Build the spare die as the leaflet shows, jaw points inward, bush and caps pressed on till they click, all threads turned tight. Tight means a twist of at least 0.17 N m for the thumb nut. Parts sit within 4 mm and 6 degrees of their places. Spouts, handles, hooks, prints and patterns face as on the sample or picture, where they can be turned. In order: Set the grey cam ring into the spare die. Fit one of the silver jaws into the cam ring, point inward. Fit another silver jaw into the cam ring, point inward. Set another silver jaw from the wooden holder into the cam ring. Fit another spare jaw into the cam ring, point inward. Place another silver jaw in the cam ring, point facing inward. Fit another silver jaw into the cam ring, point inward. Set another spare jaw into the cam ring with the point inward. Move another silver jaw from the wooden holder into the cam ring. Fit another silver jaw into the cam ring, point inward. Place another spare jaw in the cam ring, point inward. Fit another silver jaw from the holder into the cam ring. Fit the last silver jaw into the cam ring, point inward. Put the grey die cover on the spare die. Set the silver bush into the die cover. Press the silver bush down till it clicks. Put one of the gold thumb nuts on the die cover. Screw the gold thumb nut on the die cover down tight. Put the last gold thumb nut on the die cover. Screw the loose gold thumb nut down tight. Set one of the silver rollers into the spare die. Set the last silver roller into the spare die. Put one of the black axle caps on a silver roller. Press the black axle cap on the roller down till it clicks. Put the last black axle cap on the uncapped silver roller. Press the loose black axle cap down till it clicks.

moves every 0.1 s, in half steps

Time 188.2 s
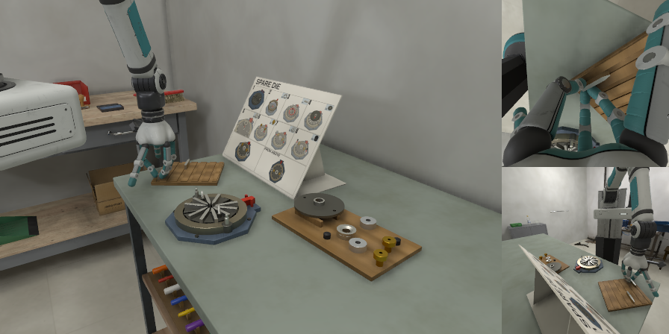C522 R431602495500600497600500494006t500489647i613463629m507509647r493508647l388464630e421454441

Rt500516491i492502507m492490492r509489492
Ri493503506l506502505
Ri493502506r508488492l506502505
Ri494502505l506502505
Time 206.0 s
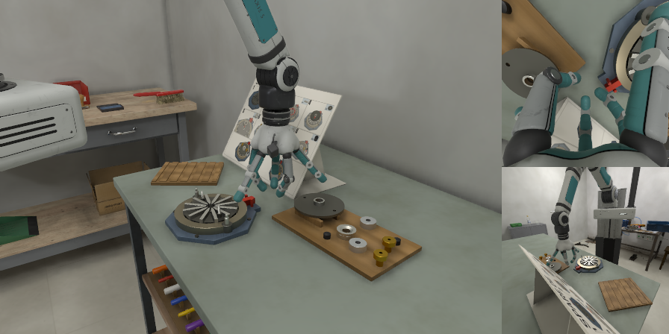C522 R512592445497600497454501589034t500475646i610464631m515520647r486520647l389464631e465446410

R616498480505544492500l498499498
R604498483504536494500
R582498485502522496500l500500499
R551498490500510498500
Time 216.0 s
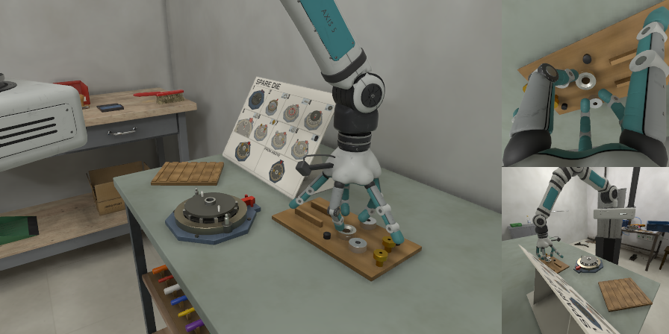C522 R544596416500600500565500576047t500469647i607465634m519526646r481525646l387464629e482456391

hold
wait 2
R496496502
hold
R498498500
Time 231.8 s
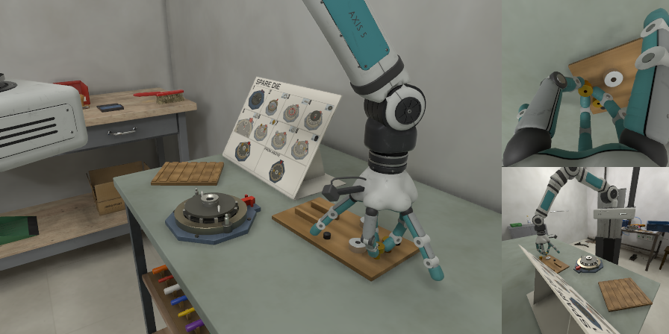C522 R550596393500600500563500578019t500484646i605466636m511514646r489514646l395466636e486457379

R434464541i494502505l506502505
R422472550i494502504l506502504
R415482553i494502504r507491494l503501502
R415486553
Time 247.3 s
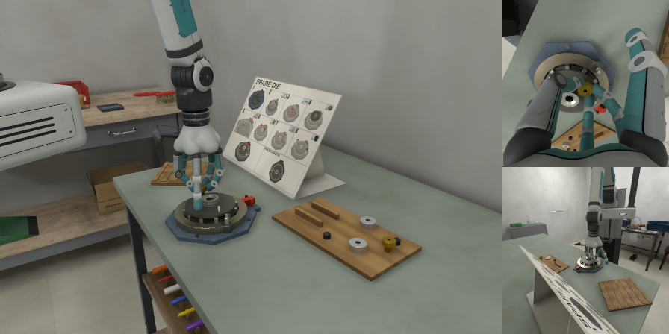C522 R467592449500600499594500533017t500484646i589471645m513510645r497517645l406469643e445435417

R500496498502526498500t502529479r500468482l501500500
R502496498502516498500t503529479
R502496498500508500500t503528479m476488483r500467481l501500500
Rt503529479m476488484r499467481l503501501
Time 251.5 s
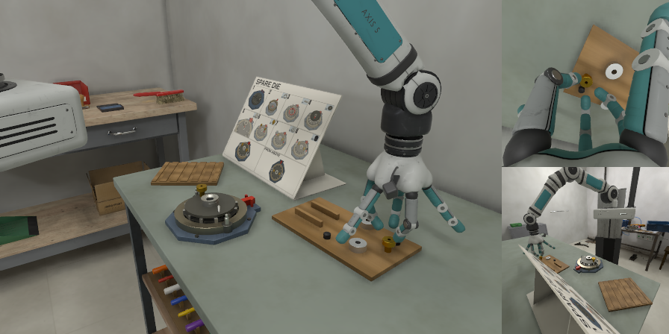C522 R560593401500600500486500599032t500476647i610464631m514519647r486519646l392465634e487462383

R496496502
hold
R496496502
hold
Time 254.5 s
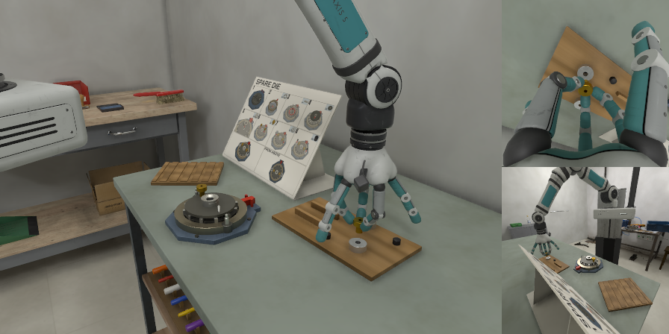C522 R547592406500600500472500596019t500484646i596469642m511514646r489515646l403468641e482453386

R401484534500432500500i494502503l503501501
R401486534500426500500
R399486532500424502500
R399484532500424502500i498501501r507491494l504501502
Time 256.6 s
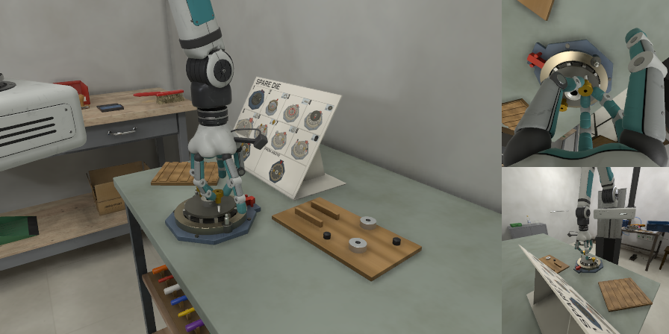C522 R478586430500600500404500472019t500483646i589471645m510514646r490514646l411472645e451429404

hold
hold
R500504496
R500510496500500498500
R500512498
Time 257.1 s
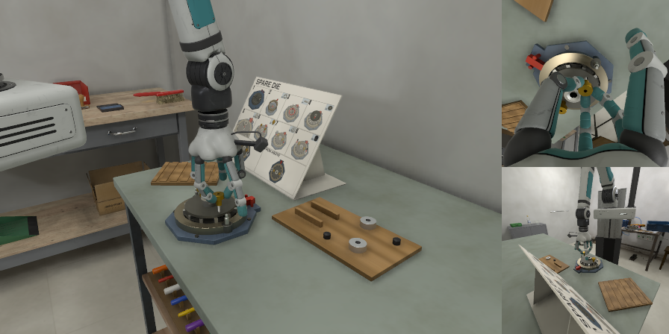C522 R478588430501600500404501473019t500483646i589471645m510514646r490514646l411472645e452430405

R498512498
R498512498
R500510498500504498500
R500504498500522498500
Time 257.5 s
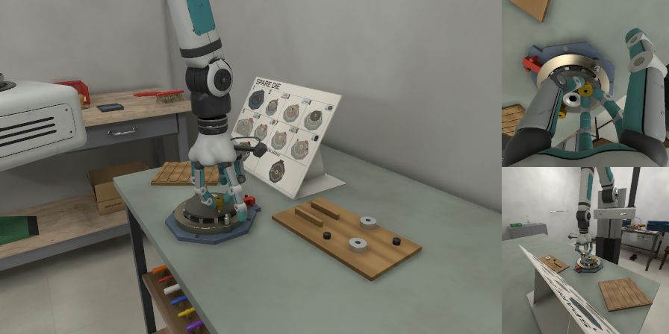C522 R478590430501600499403501476019t500484646i589471645m510514646r490515646l411472645e453432407

R500500498502544500500
R500500498502564500500
R500500498500580500500
R500500498500586500500
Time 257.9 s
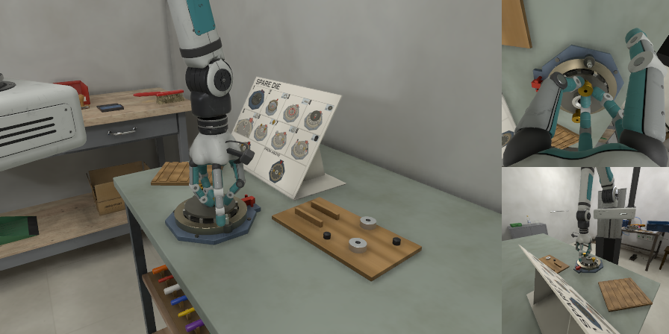C522 R478590430501600500402501518019t500484646i589471645m510514646r490515646l411472645e453432407

R500500496500584500500
R500500496500572500500
R500500498500556500500
R500500498500532500500
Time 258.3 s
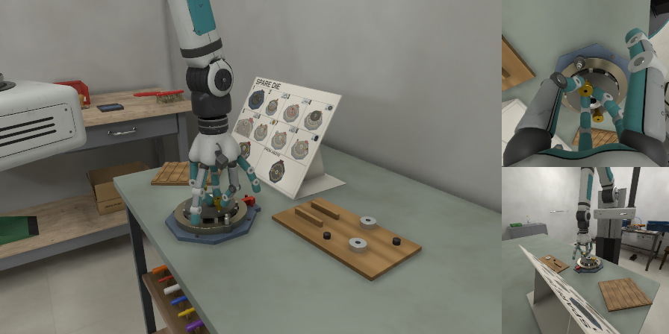C522 R478590430501600499427501568019t500484646i589471645m510514646r490515646l411472645e453432407

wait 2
Rt500509495m494494496r505493495
Rt500503499m498498499r502497499
Rt500499500m500501500r500501500
hold
Rt500499500m500501500r499501500
Rm500501500
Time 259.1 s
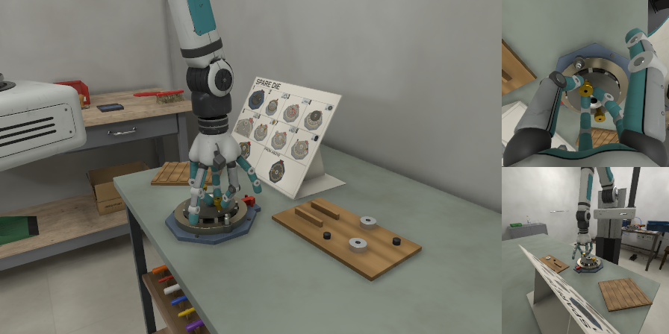C522 R478591430501600499428501570022t500482647i589471645m512516646r489516646l411472645e453432407

Rt500497500i502499499m502503500r498502500l498499499
Rt500491500i509497495m504506500r495506500l491497496
Rt500491500i515495491m505507500l485495491
Rt500494500i516495490m503504500r497504500
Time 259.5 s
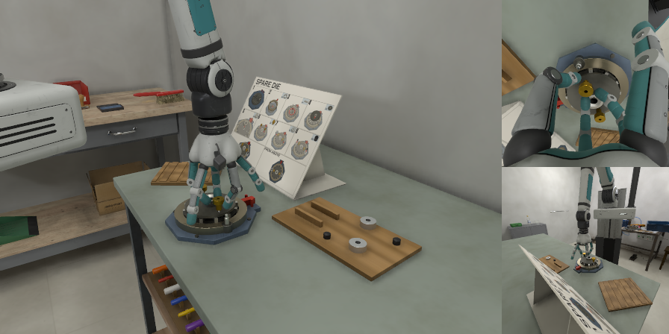C522 R478591430501600499428501569036t500474647i599468640m515521646r485521646l401468640e453432407

Ri515495490l488496491
Rl491497493
R498498498i506498494
R494496501i504499497l496498497
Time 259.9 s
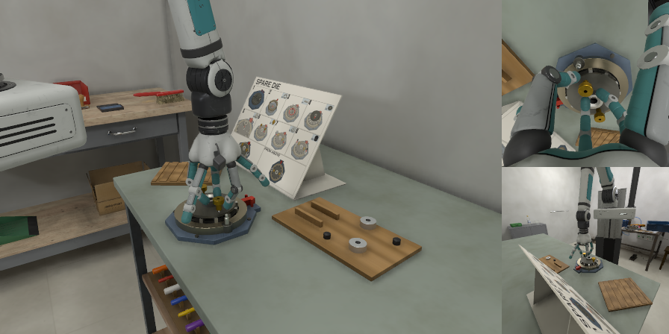C522 R478591430501600499428501569038t500473647i610464631m516522646r484522646l391465632e453432407

R486494505502496500500l497499498
R468494497502478500500l497499498
R453496488502458500500
R450498498500446502500
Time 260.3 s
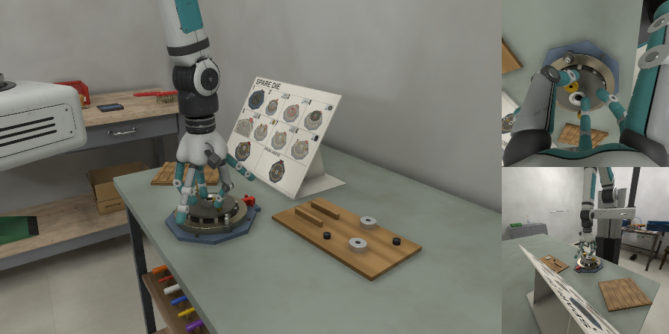C522 R471590429501600500415500553039t500471647i613464629m516522646r484522646l387463629e450430407

R461500515500444502500t500503499
R486500529502444500500t500503499
R513500531502444500500
R535500513500444500500
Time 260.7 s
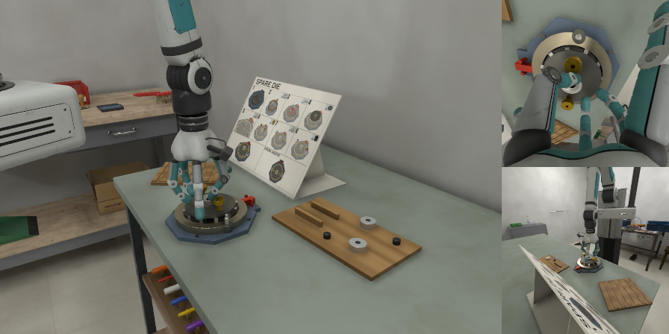C522 R468590434500600500402500518036t500476646i613464629m516522646r484522646l387464629e448431410

R545500488500446500500
R537498463502446500500t500497501
R523498446500446500500t500496501
R501498438500446500500
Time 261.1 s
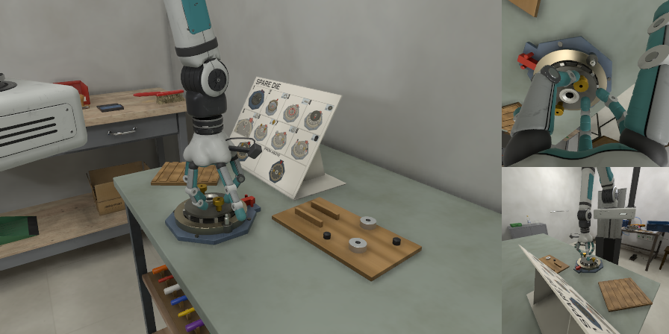C522 R476590427500600500404500472039t500471647i613464629m516522646r484522646l387464629e452431406

R482500446500448500500
R464500471500460500500
R456498498500476500500t500503499
R468498527
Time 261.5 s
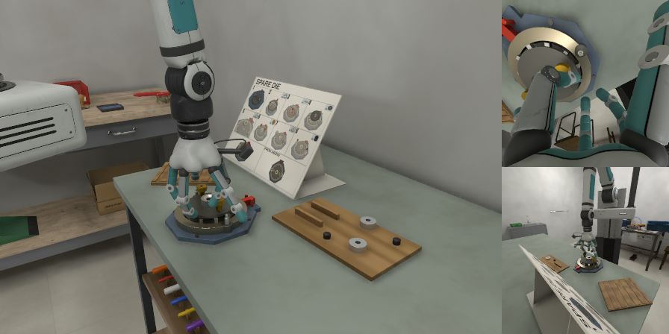C522 R469590423500600501414500449037t500474646i613464629m516522646r484522646l387464629e451429404

R486500545
R515500541t500499501
R536498527500500500500
R542498502t500497502
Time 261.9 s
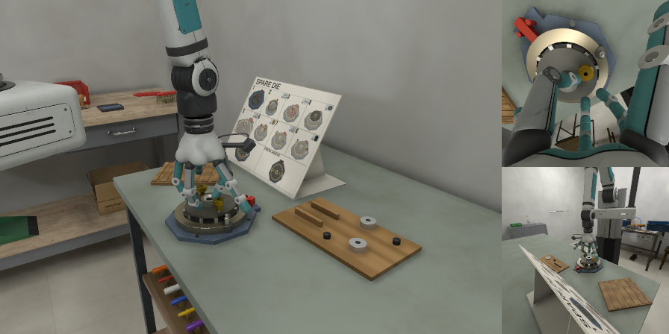C522 R472590431500600500415500448036t500475646i613464629m516522646r484522646l387464629e450430408

R540500479t500496502
R521500460
R502500452
R479500460
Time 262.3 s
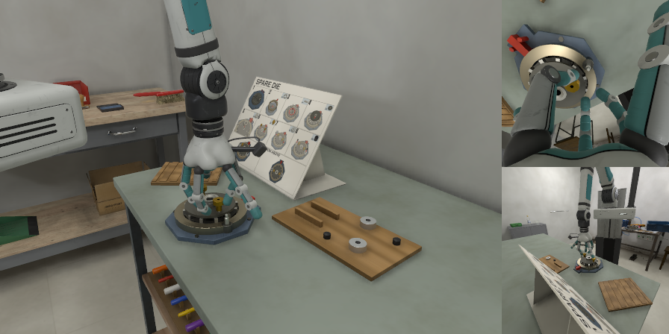C522 R476590423500600500414500448040t500470648i613464629m516522646r484522646l387464629e453430404

R462500475t500503499
R456498502
R462498527
R486498543t500501499
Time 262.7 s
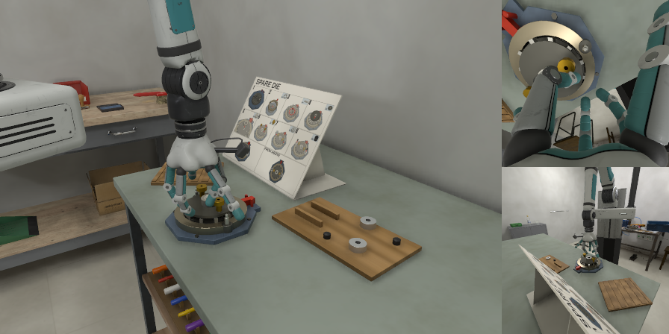C522 R468590425500600500414500448037t500474646i613464629m516522646r484522646l387464629e450429406

R512500543
R534500529t500498500
R544498506
R540498481t500496501
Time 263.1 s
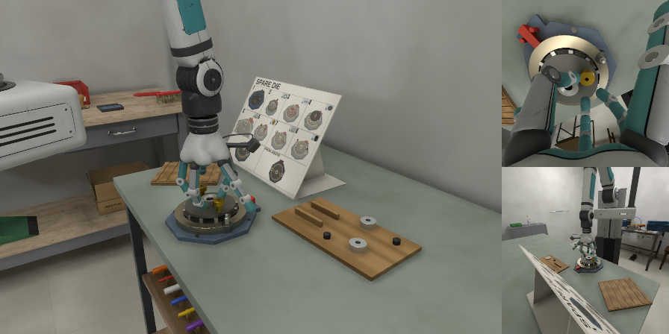C522 R474590430500600500415500448038t500473646i613464629m516522646r484522646l387464629e451431407

R525500460t500498501
R502500454
R479498458
R462498477
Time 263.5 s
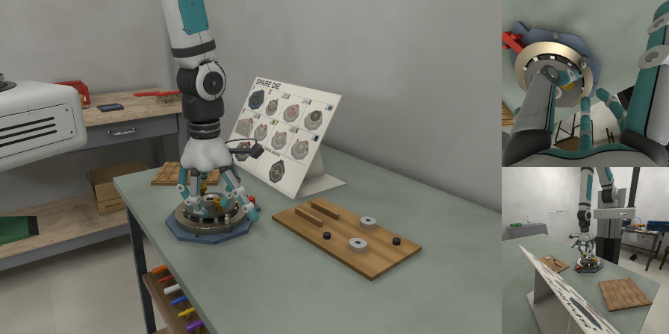C522 R474590422500600500414500449040t500470648i613464629m516522646r484522646l387464629e453430403

R454500498t500504499
R466500525
R482500545
R508498543
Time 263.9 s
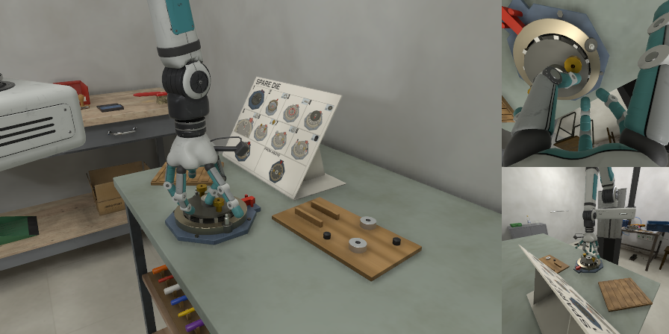C522 R468590428500600500414500448036t500475646i613464629m516522646r484522646l387464629e449430407

R532498531
R542500506
R543500488t500497501
R531500485
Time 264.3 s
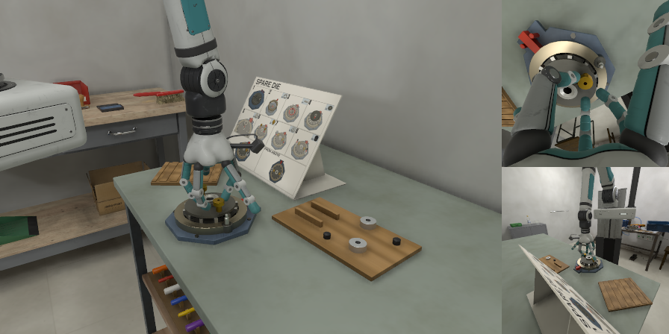C522 R476590430500600500414500448038t500473647i613464629m516522646r484522646l387464629e452431407

R520502496t500499500
hold
R504500502t500500499
hold
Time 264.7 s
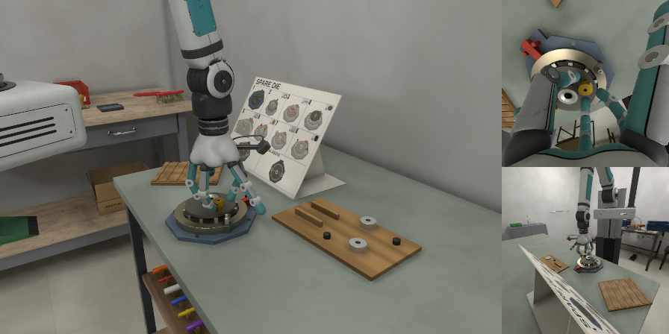C522 R478591430500600500414500448038t500472646i613464629m516522646r484522646l387464629e454432406

Rt500501500
R498498496
R493498493
R489496487
R490496475
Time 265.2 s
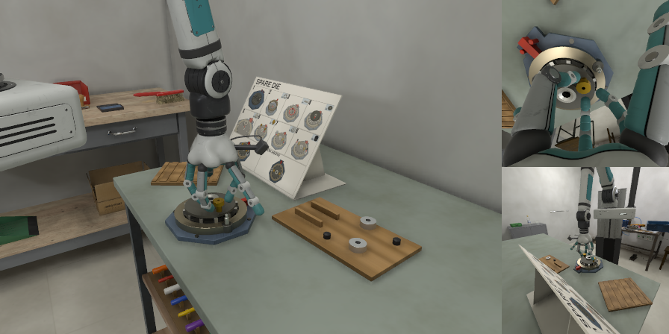C522 R477591429500600500414500448038t500473647i613464629m516522646r484522646l387464629e453432406

R493498463
R483500460
R469500467t500503499
R457500488t500504498
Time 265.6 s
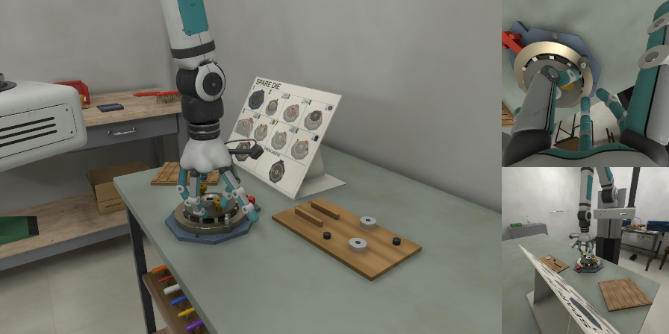C522 R474591422500600500414500449039t500471647i613464629m516522646r484522646l387464629e453430404

R457498512
R471498536500498500500t500502499
R488500547
R517500542t500499501
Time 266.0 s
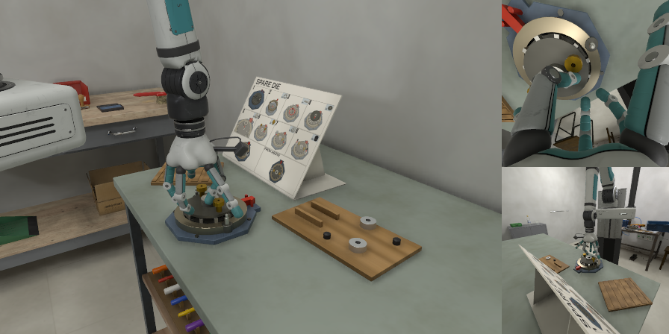C522 R467591428500600500415500448037t500474646i613464629m516522646r484522646l387464629e449430408

R538498529t500499501
R548498504
R546498482
R532500483
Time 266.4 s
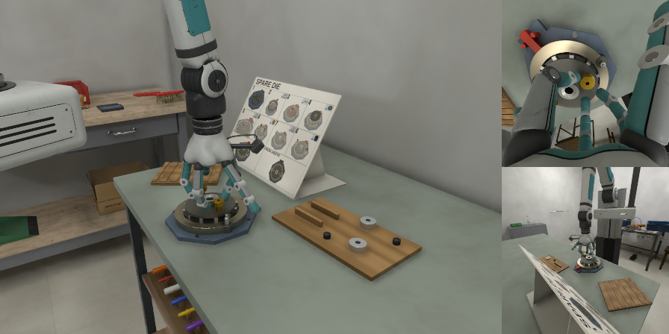C522 R476591430500600500415500448038t500473647i613464629m516522646r484522646l387464629e453432407

R512502495
R502502500
hold
hold
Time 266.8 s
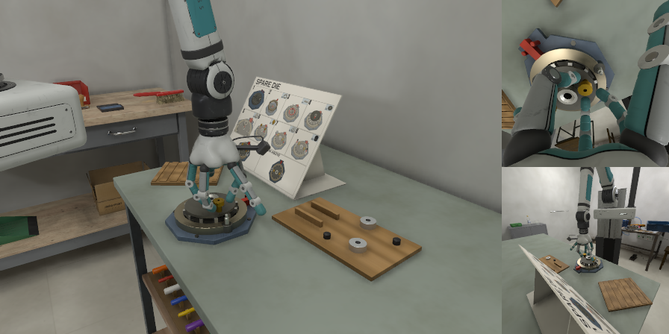C522 R478591430500600500415500448038t500473647i613464629m516522646r484522646l387464629e454432407

Rt500502500m499499500r500499500
Rt500505500m497496500r502496500
Rt500509500m495493500r505494500
Rt500511500m494491500r506492500
Rt500505500m494491500r507491500
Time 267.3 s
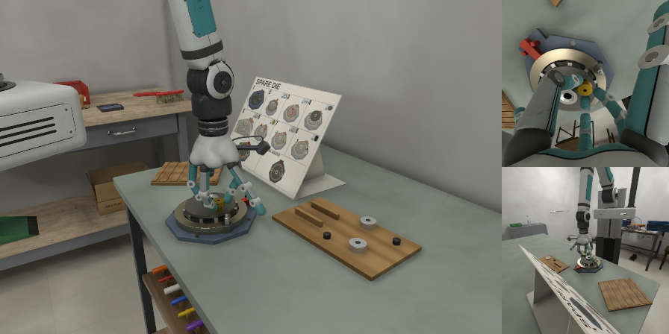C522 R478591430500600500415500448024t500481647i613464629m512517647r488517647l387464629e454432407

Rt500500499m497496500r503496500
Rt500503498m499498499r500499499
Rt500516492i497500502m494491493r506493494l502500501
Rt500526485i495501505m488484487r512485488l504501504
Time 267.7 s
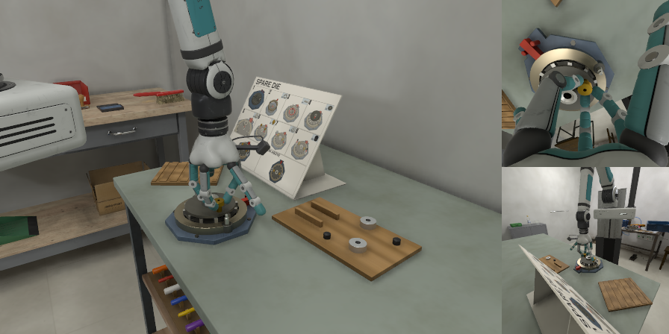C522 R478591430500600500415500448020t500481647i613464629m511514647r489514647l387464629e454432407

Rt500532477i494502505m483478481r516479482l506502505
R498498498500504500500i494502505l506502505
R498496498500524500500t500530478i494502505m483478481l506502505
R498496498500548500500i494502505r515479483l506502505
